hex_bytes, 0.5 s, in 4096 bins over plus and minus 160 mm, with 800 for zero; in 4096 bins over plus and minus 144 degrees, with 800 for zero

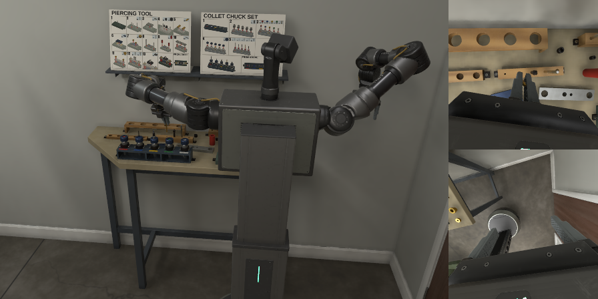R 651 743 1778, 0 100 0, 100 0 -10, 110. L -300 912 2064, 14 90 40, 94 1 -35, 5. Base. Camera 1032, 1 46 89, 100 -1 0

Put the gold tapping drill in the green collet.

8008008008008008000004F5A8D48E800800800FF8800800800
